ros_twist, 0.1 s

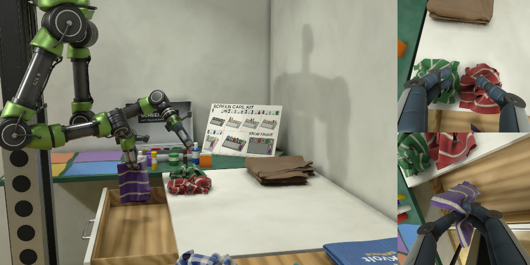R 279 -24 923, 17 30 -94, -18 -93 -33, 0, tips 0 -9 144, 12 4 147, -12 3 146. L 511 91 963, 53 0 -85, 0 -100 0, 45, tips 0 32 145, 12 -30 147, -12 -30 147. Base. Camera 307 -1677 1326, 13 98 -17, 99 -14 -2

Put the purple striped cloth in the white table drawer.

right_twist: {linear: {x: -0.002, y: 0.155, z: -0.097}, angular: {x: 0.11, y: 0.16, z: -0.03}}
right_gripper: {position: 0.000}
right_thumb: {thumb_x: 0.000, thumb_y: 0.000, thumb_z: 0.000}
right_index: {index_x: 0.000, index_y: 0.000, index_z: 0.000}
right_middle: {middle_x: 0.000, middle_y: 0.000, middle_z: 0.000}
left_twist: {linear: {x: 0.000, y: 0.000, z: 0.000}, angular: {x: 0.00, y: 0.00, z: 0.00}}
left_gripper: {position: 0.045}
left_thumb: {thumb_x: 0.000, thumb_y: 0.000, thumb_z: 0.000}
left_index: {index_x: 0.000, index_y: 0.000, index_z: 0.000}
left_middle: {middle_x: 0.000, middle_y: 0.000, middle_z: 0.000}
cmd_vel: {linear: {x: 0.000, y: 0.000}, angular: {z: 0.00}}
